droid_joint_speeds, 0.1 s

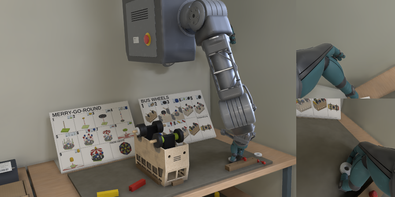R joints -2 26 -47 88 36 -31 -4, 325 -45 8, -17 20 -97, 77 64 0, 18, tips 17 24 106, 17 70 108, 7 44 68, -10 41 60. L joints 49 34 -27 125 40 -115 44, 495 190 552, 0 0 -100, -100 0 0, 96, tips 15 12 123, 21 -106 124, 4 -106 125, -13 -107 122. Torso joints 581. Base. Camera -603 -1075 589, 43 88 -19, 89 -45 -6

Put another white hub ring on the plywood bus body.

[-0.12, 0.09, 0.12, 0.43, -0.19, -0.27, 0.21, 0.97, 0.000, 0.000, 0.000, 0.000, 0.000, 0.000, 0.000, 0.000, 0.000, 0.000, 0.000, 0.000, 0.00, 0.00, 0.00, 0.00, 0.00, 0.00, 0.00, 0.00, 0.000, 0.000, 0.000, 0.000, 0.000, 0.000, 0.000, 0.000, 0.000, 0.000, 0.000, 0.000, 0.000, 0.000, 0.000, 0.00]
